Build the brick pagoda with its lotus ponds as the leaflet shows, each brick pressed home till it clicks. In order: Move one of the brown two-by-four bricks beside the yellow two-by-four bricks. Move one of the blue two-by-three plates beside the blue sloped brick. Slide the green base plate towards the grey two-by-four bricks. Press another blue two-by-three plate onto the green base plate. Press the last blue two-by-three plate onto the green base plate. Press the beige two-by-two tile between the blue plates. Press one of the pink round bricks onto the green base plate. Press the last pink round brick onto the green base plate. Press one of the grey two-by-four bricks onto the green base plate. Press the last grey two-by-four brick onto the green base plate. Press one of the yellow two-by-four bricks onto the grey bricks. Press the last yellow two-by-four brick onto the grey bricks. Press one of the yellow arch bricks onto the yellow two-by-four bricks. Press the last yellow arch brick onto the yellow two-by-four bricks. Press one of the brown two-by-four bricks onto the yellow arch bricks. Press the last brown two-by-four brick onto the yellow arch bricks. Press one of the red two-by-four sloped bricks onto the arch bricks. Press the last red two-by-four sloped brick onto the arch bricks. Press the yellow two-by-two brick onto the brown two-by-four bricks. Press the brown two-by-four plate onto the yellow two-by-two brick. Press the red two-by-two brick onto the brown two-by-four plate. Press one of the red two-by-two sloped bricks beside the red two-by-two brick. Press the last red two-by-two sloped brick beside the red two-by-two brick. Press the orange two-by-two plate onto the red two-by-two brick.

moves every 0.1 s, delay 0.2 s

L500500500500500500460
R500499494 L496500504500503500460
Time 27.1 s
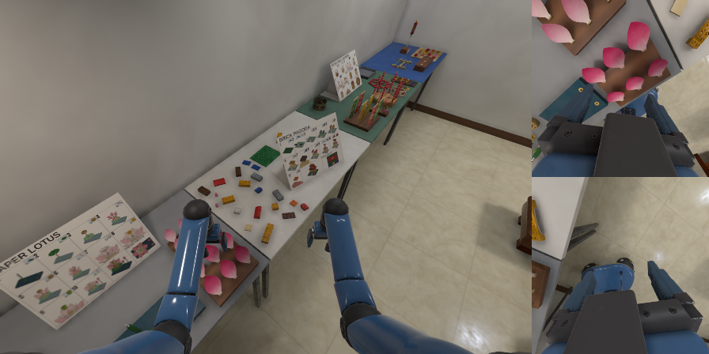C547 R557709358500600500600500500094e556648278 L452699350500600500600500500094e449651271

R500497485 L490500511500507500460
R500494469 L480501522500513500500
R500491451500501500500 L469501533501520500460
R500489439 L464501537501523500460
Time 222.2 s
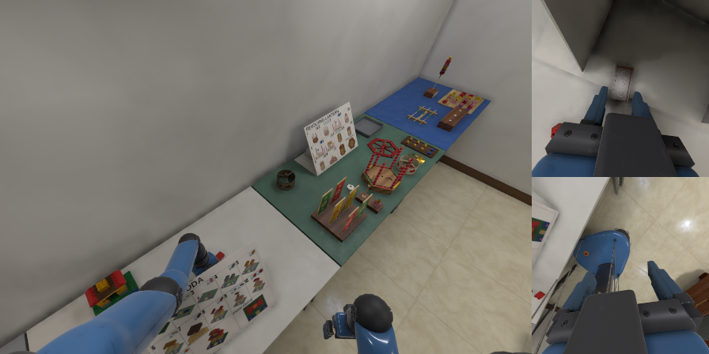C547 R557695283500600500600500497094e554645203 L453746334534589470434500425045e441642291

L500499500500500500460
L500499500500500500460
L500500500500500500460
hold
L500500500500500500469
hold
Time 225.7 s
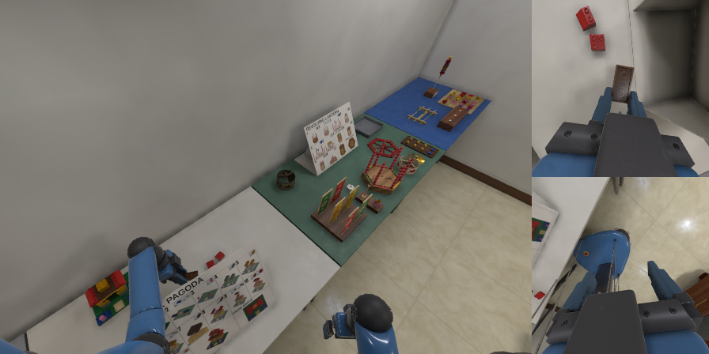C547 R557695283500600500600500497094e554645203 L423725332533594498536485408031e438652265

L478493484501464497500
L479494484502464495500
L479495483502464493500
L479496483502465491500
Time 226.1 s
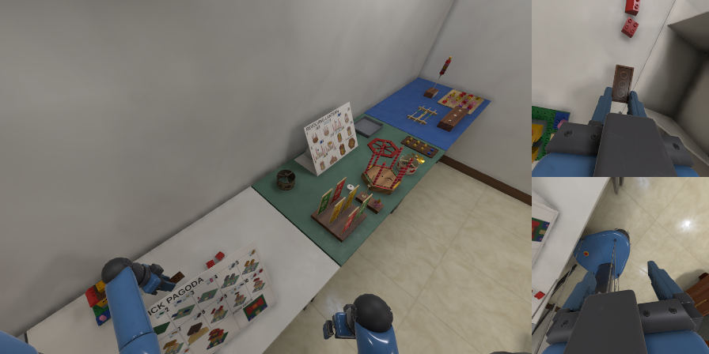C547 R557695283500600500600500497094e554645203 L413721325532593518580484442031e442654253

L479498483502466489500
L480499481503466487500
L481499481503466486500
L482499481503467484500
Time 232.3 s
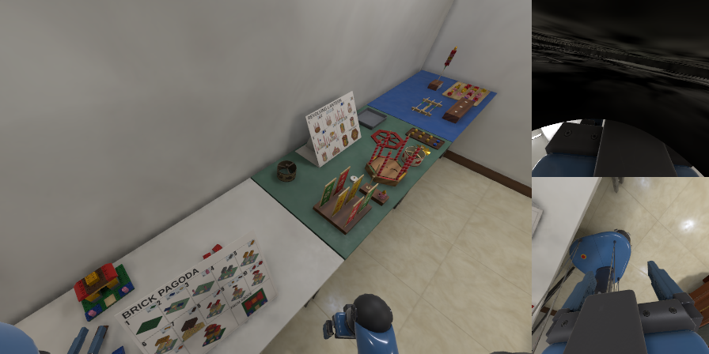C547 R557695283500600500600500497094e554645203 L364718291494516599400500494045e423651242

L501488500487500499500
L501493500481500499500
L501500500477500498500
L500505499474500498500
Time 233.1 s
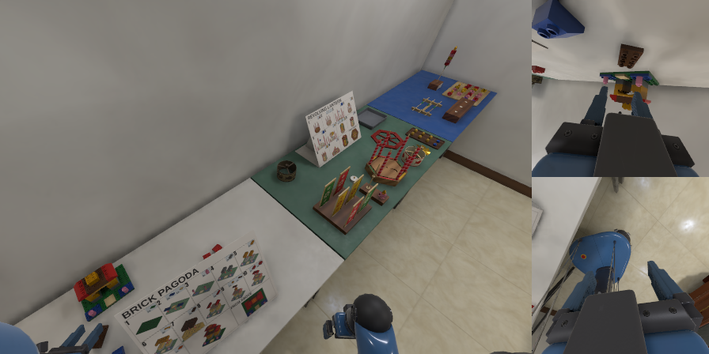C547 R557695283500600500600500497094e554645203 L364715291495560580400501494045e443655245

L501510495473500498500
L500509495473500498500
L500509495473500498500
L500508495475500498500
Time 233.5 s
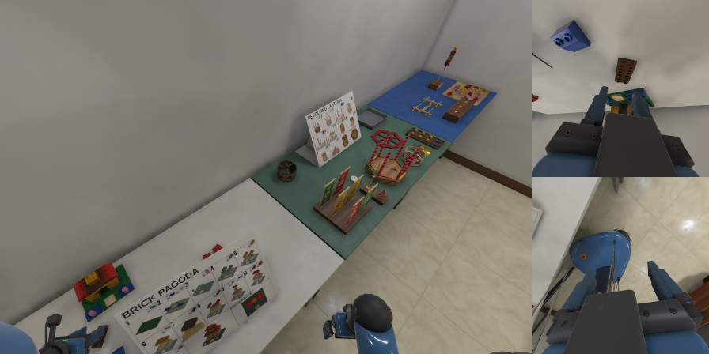C547 R557695283500600500600500497094e554645203 L364719289497587548400500494045e444655246

L500506495477499498500
L500504496482500499500
L500503497488500499500
L500501498494500500500
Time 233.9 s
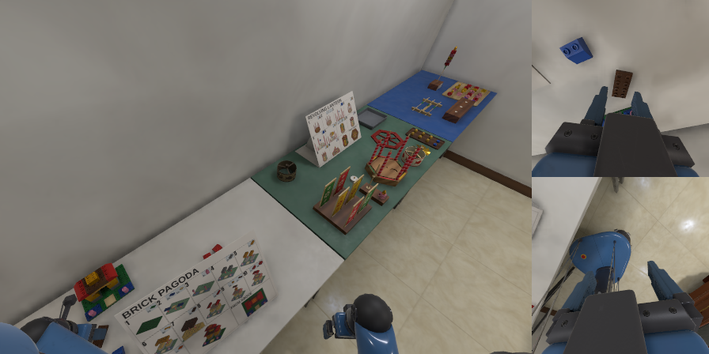C547 R557695283500600500600500497094e554645203 L365722287499599512400500493045e438654249

L501500499498500500500
hold
hold
L500500500500500500484
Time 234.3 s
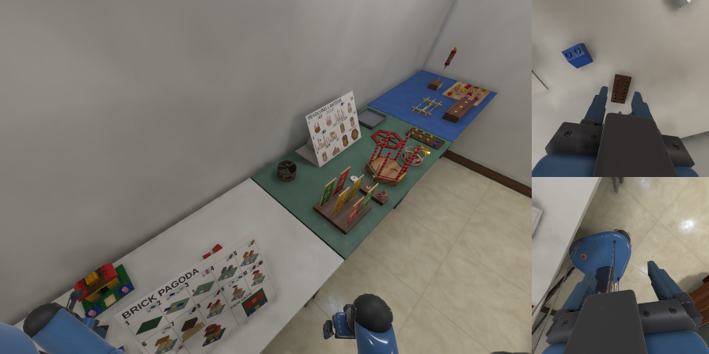C547 R557695283500600500600500497094e554645203 L365723286500600500400500493045e436654251

hold
hold
hold
L500500501
L499503502
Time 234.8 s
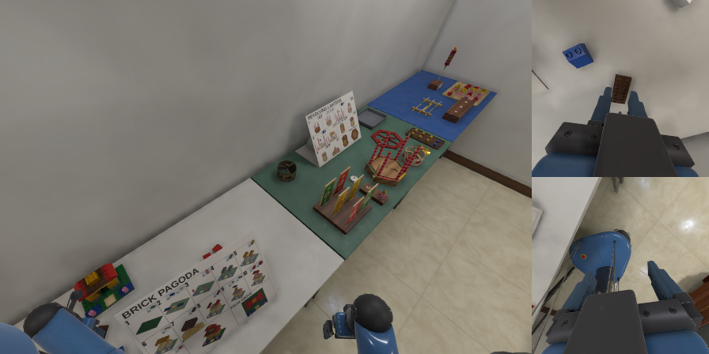C547 R557695283500600500600500497094e554645203 L365723286500600500400500493029e436654251

L499507503
L499508502500501500500
L499508501
L500510500
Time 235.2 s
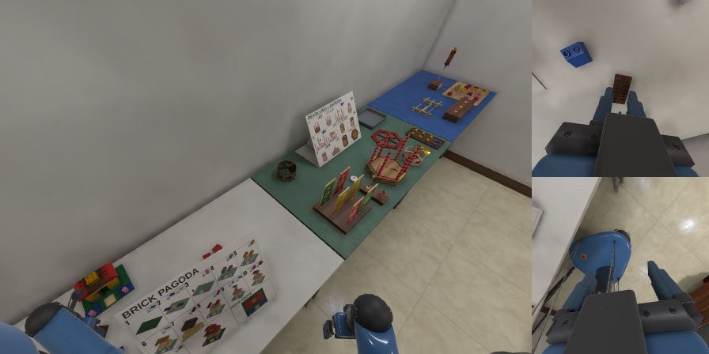C547 R557695283500600500600500497094e554645203 L364725287500600500400500493029e435654252

L501510500
L501507500
hold
hold
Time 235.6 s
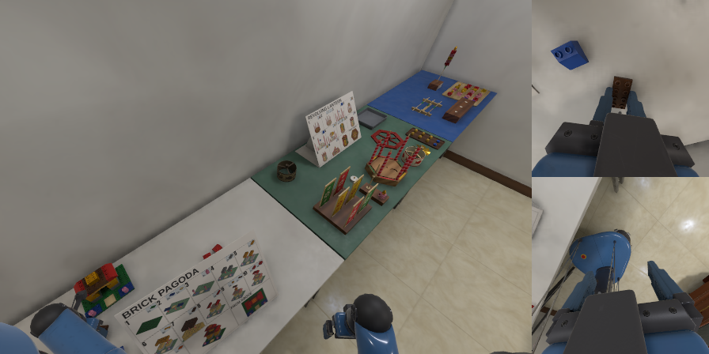C547 R557695283500600500600500497094e554645203 L364729287500600500400500494029e434654252

hold
L500502500500500500471
hold
hold
hold
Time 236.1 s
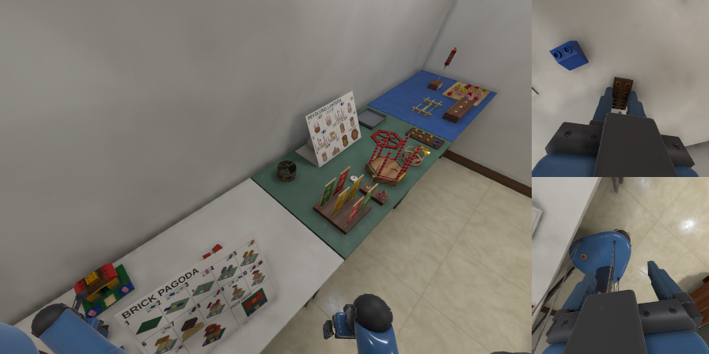C547 R557695283500600500600500497094e554645203 L364729287500600500400500494028e434654252

L500500500
L500492500
L500481501
L498463505500503500500
L496450513500509500500
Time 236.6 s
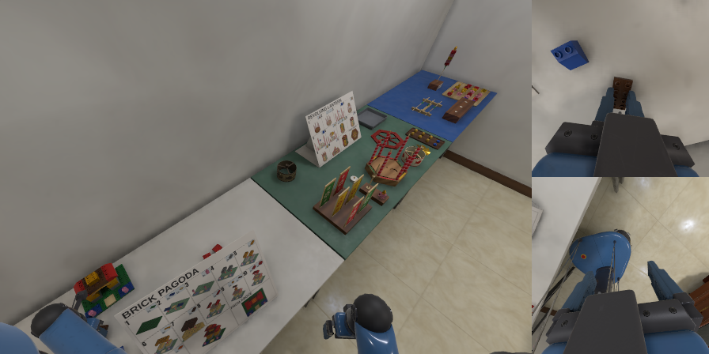C547 R557695283500600500600500497094e554645203 L364728287500600500400500494024e435654252

L490451529500519499500
L484460544500529499500
L479470554500536500500
L479480557500537500500
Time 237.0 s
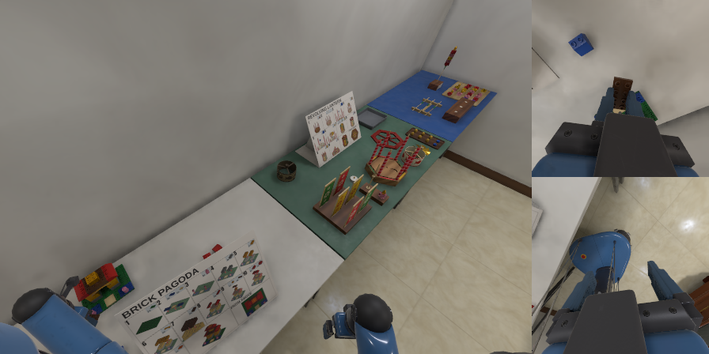C547 R557695283500600500600500497094e553645203 L362709294500600500400500509024e431653255

L481485551500533500500
L485488541500527500500
L491494528501519500500
L495499516501511500500
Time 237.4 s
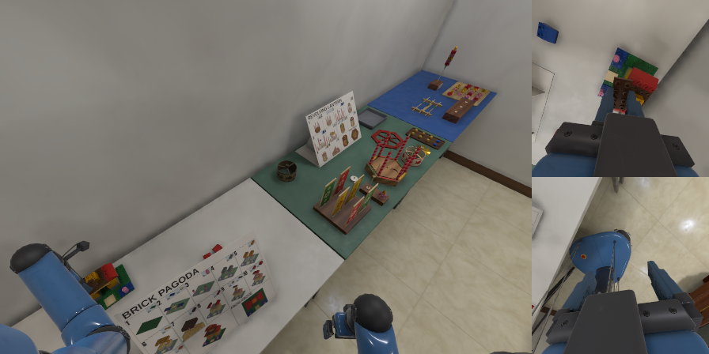C547 R557695283500600500600500497094e554645203 L354699317500600499419500559024e417646269

L498501506
hold
L500500500500500500500
hold
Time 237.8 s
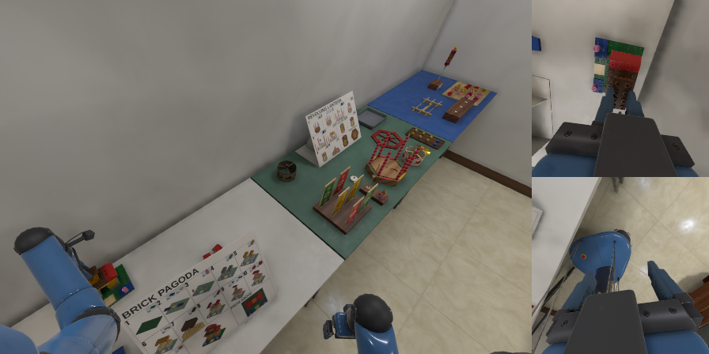C547 R557695283500600500600500497094e554645203 L351698326500600500432500573024e412642275

L500501500
L500507499
L500513499
L500512499500501500500
L499509500
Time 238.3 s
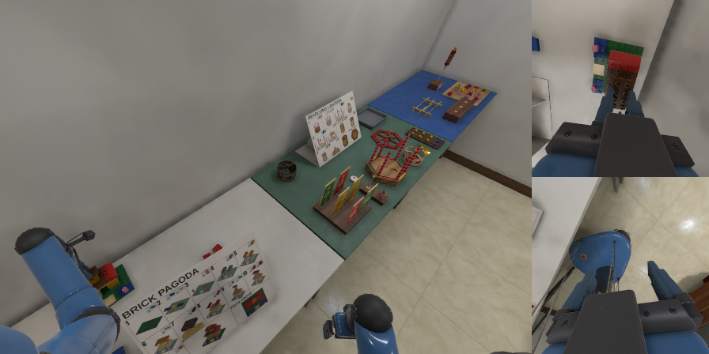C547 R557695283500600500600500497094e554645203 L350699326500600500432500573024e412642275

L500510500
L500513500
L500514500500500500500
L500511500
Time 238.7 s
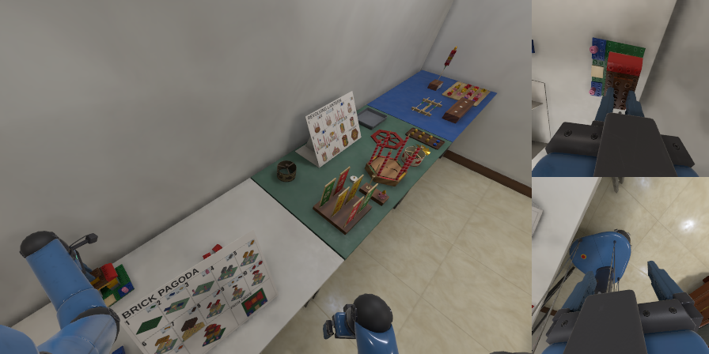C547 R557695283500600500600500497094e553645203 L350703326500600500433500574024e411642275

L500506500
L500501500
L500500500
R500499500
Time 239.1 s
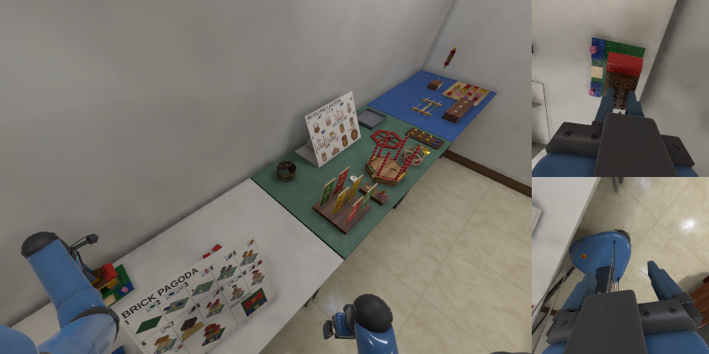C547 R557695283500600500600500497094e553645204 L350704326500600500433500574024e411642276

L501500499
hold
hold
hold
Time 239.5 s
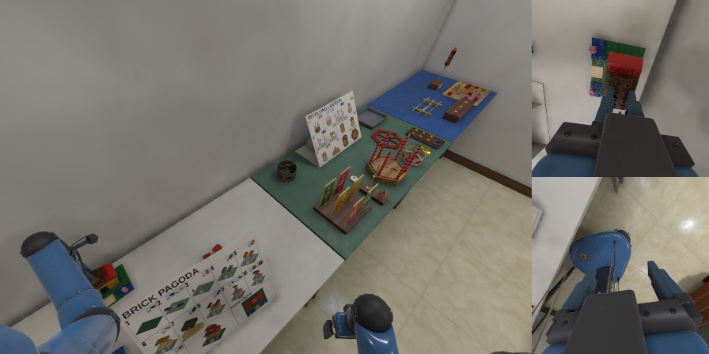C547 R557695283500600500600500497094e554645203 L350703326500600500433500574024e412642275

L500500500500500500510
L500500500500500500504
hold
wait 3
L501499500
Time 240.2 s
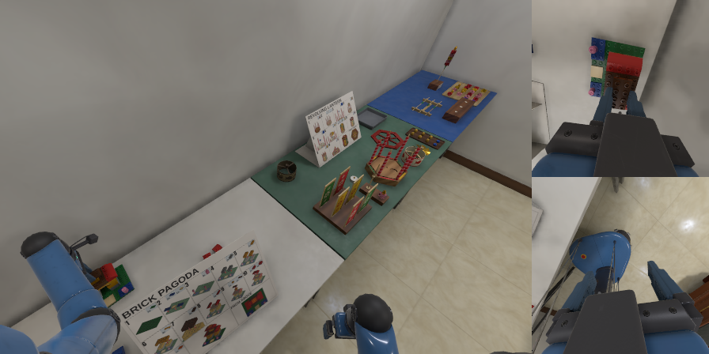C547 R557695283500600500600500497094e554645203 L350704326500600500433500574034e412642275

L501493501
L504488504
L515490514
L526496524
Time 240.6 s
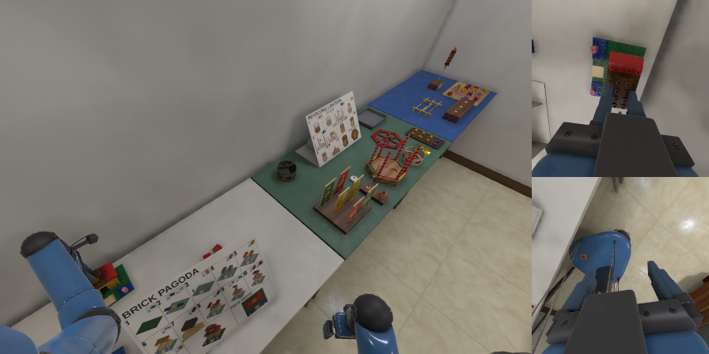C547 R557695283500600500600500497094e554645203 L351702326500600500433500574028e412642275

L530500528
L529502526
L521503519
L512502511
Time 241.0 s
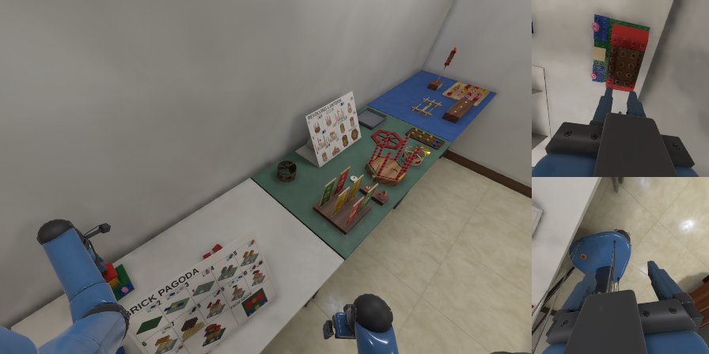C547 R557695283500600500600500497094e554645203 L360700335500600500433500574028e416643278

L505500505
hold
L500500500
hold
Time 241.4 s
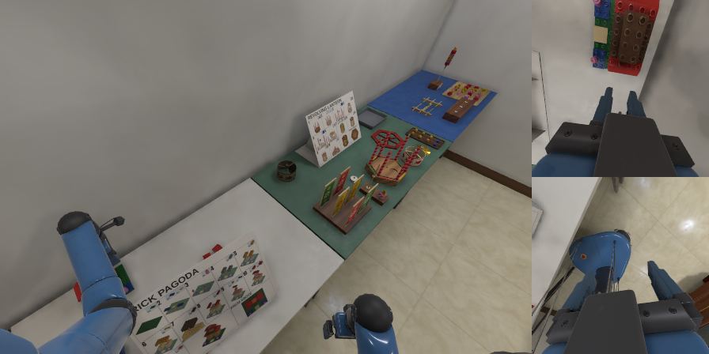C547 R557695283500600500600500497094e554645203 L367701341500600500433500574028e418643280

hold
R500496500e500496500 L500495500e500496500
R500488500e500488500 L500488500e500488500
R500481500e500481500 L500481500e500481500
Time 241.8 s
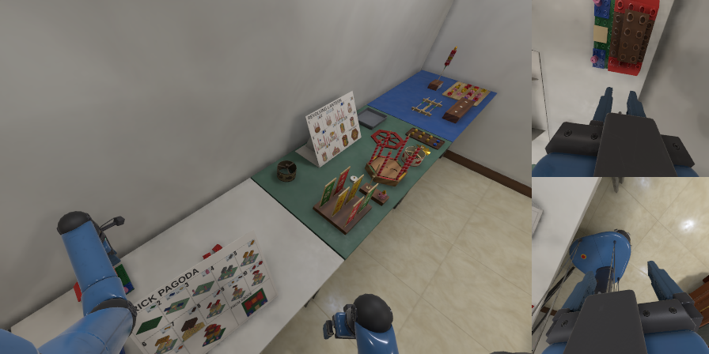C547 R557695283500600500600500497094e554645203 L367701341500600500433500574028e418643280

R500476500e500479500 L500476499e500479500
R500473500e500480501 L500473499e500479500
R500477500e500480500 L501477500e500480500
R500480500e500480500 L501480500e500480500
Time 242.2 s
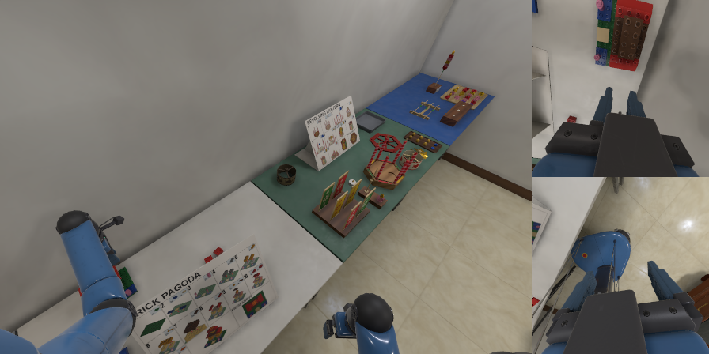C547 R557693283500600500600500497094e554646203 L367699341500600500433500574028e418644280

R500480499e500480500 L500480500e500480500
R500480500e500480500 L500480500e499480500
R500481500e500480500 L500481500e500480500
R500486500e500479499 L500486500e500480500
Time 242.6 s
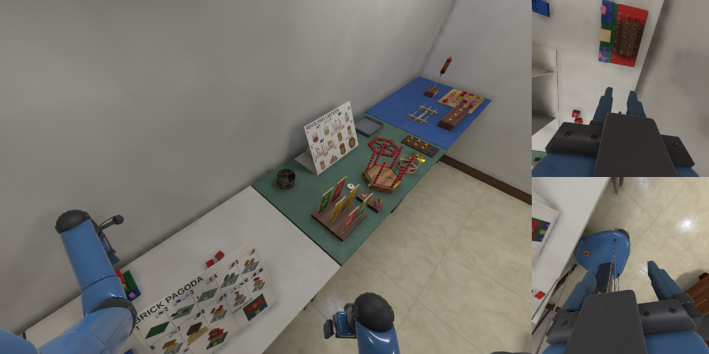C547 R557693283500600500600500497094e554646203 L367699341500600500433500574028e418644280

R500493499e500486499 L500493500e500487500
hold
R500500500
hold
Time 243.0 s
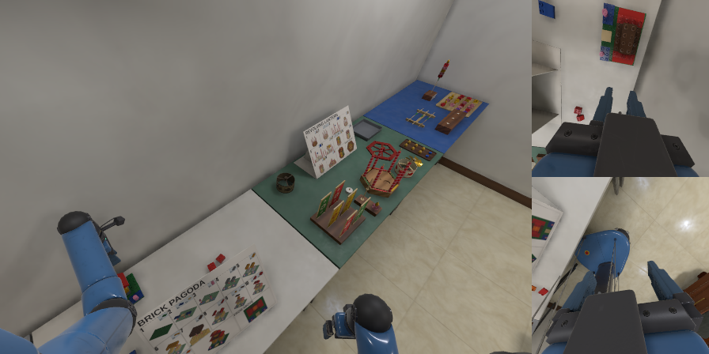C547 R557695283500600500600500497094e554645203 L367701341500600500433500574028e418643280

hold
L508504501
L518509502500501500500
L533517505500503500500
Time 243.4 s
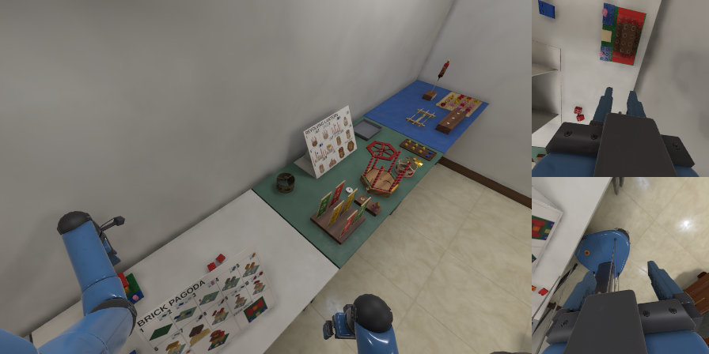C547 R557695283500600500600500497094e554645203 L367701341500600500433500574028e419643280

L546524508500503500500
L555529509500503500500
L557530509500504500500
L557530509500504499500
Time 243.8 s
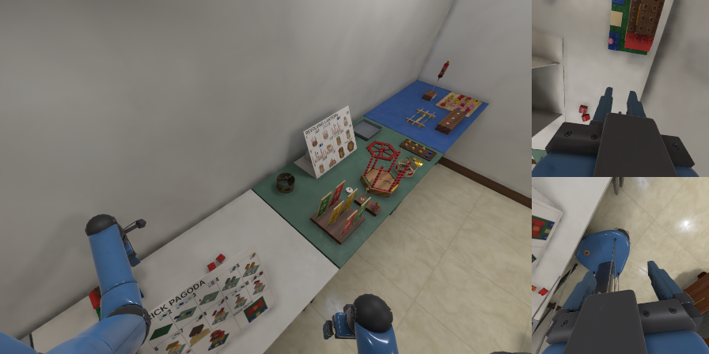C547 R557695283500600500600500497094e554645203 L384710344500600500436500576028e426646277

L557530510500504499500
L557530510501504500500
L557530509501504500500
L556530509500504499500
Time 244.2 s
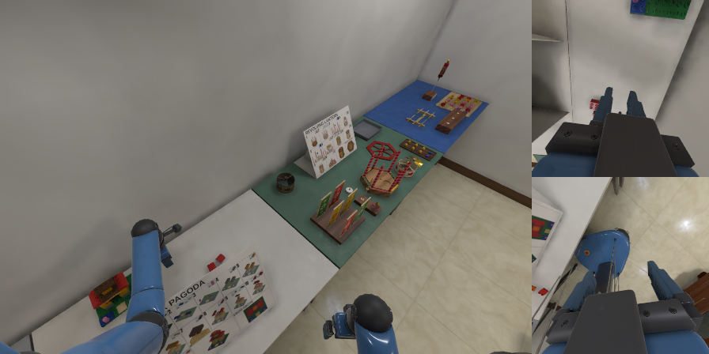C547 R557695283500600500600500497094e554645203 L409724348500600500440500580028e436649275

L555528510500504499500
L548525509501503500500
L539522507501503500500
L525516505
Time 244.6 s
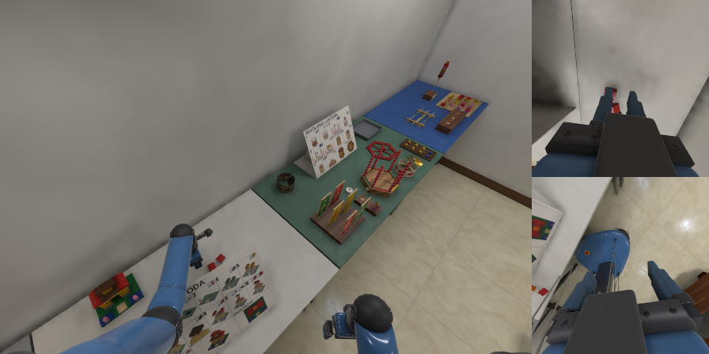C547 R557695283500600500600500497094e554645203 L434737351500600499445500584028e443649277

L512511502
L504505501
L501501500
hold
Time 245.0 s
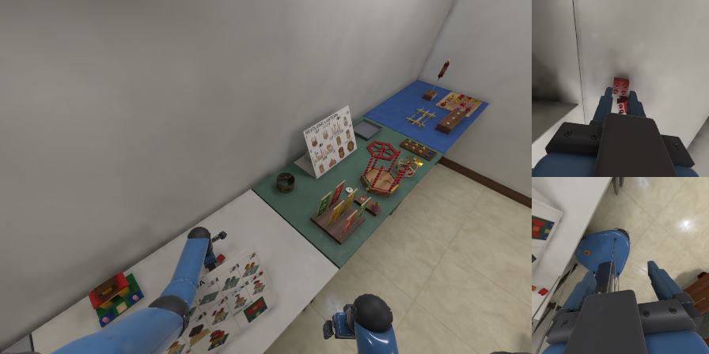C547 R557695283500600500600500497094e554645203 L443744353500600500447500585028e446647282

hold
L499507500
L499514500
L499514500
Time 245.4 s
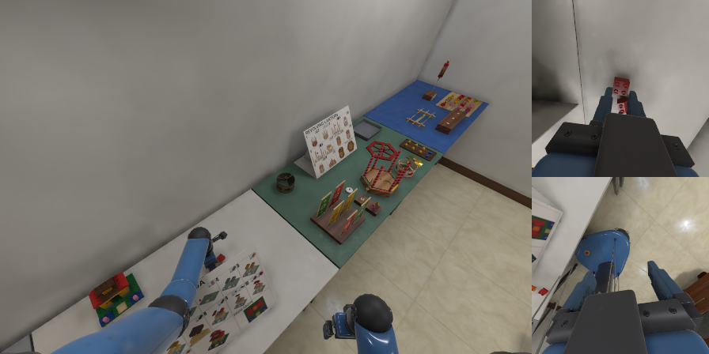C547 R557695283500600500600500497094e554645203 L443744353500600500447500585028e446647283

L500512500
L500507500
hold
hold
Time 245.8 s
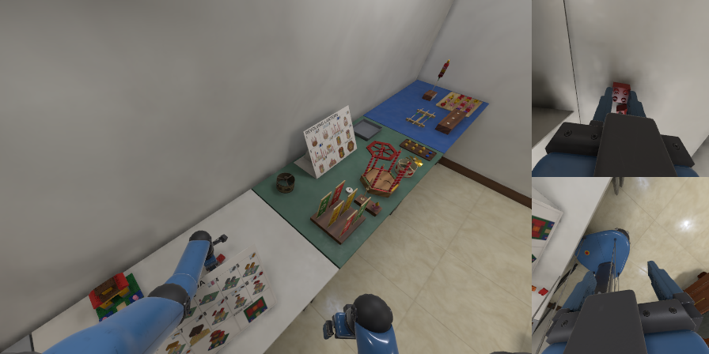C547 R557695283500600500600500497094e554645203 L443750353500600500447500585028e446644288

hold
L500501499499500500472
hold
hold
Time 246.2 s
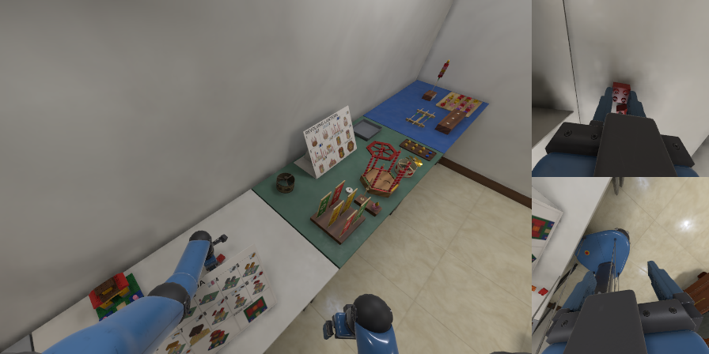C547 R557695283500600500600500497094e554645203 L443750353500600500447500585028e446644289

hold
hold
hold
L499500499
L498492499
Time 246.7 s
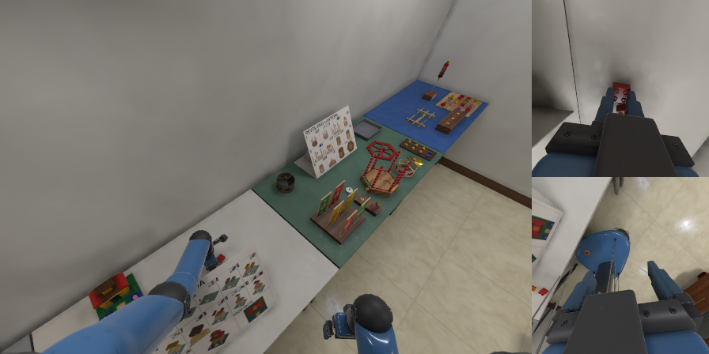C547 R557695283500600500600500497094e554645203 L443750353500600500447500585024e446644289

L494482498
L477474493500499500500
L458471487500498500500
L446474483500497500500
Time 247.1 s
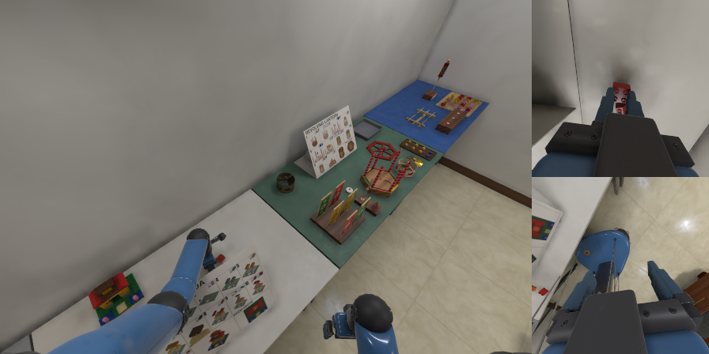C547 R557695282500600500600500497094e554645203 L441745352500600500447500585024e446646284

L439480481500496500500
L437483481500496500500
L437483481500496500500
L437482481499496501500
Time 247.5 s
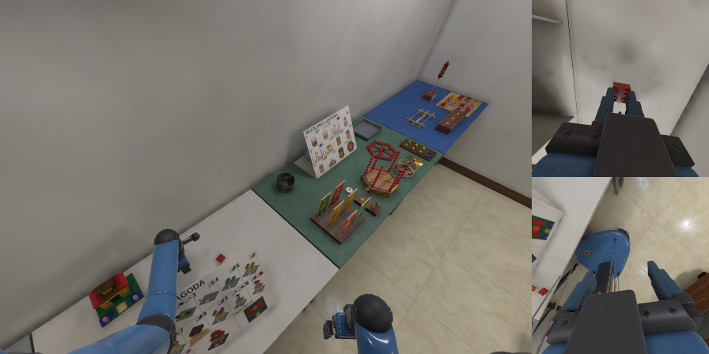C547 R557695283500600500600500497094e554645203 L417734346501600501443500582024e440650274

L437482481499497501500
L436482481499497501500
L436482481500496501500
L438482481500496500500
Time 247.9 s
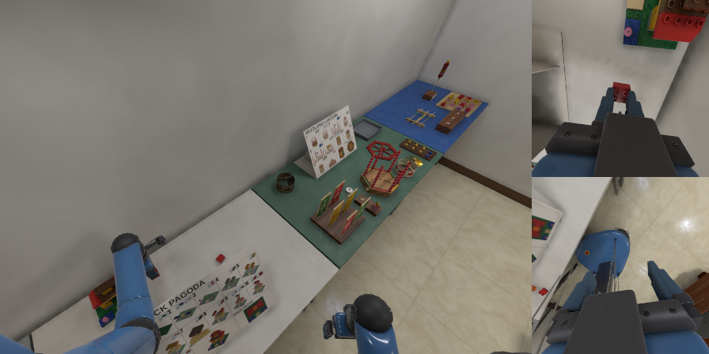C547 R557695283500600500600500497094e554645203 L389726337501600500439500579024e432650271

L439483482500496500500
L447485484499497501500
L457488487499498501500
L471494491
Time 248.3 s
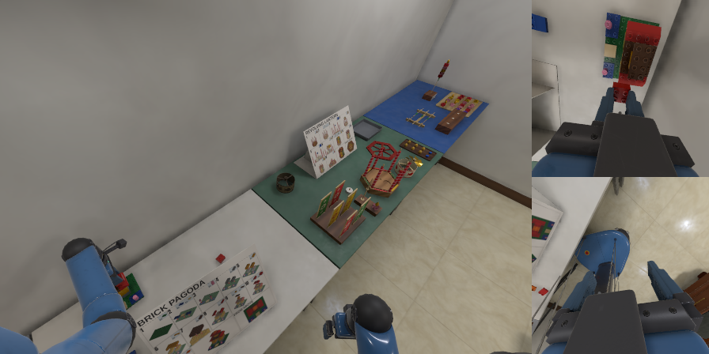C547 R557695283500600500600500497094e554645203 L362719329501600501434500575024e419645274

R501500500 L483500495500499500500
L493502498
hold
hold
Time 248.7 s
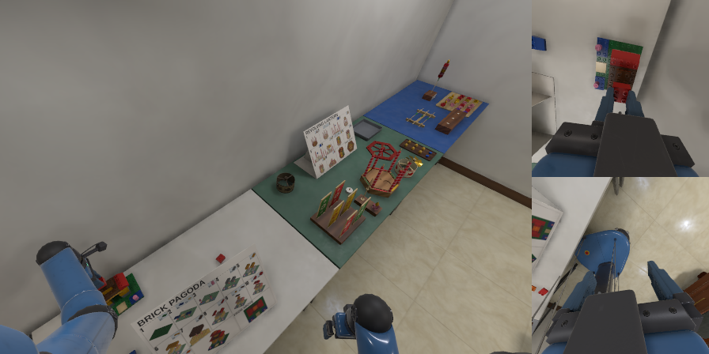C547 R557695283500600500600500497094e554645203 L350717326501600500433501574024e411641276

L501506500
L501513500
L500512500
L500508500
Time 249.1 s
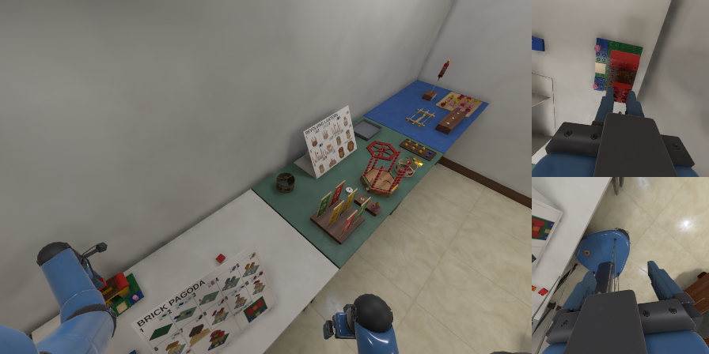C547 R557695283500600500600500497094e554645203 L350719326501600500433501574024e410641276

L500510500
L500513500
L500512500
L500511500
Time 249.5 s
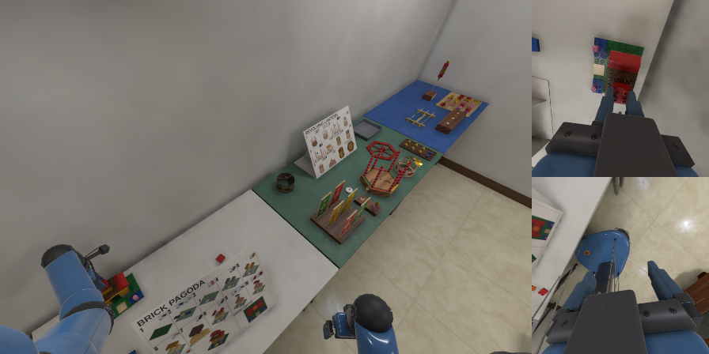C547 R557695283500600500600500497094e553645203 L350723326500600500433500574024e408639278

L500506500
L500501500
L500499500
hold
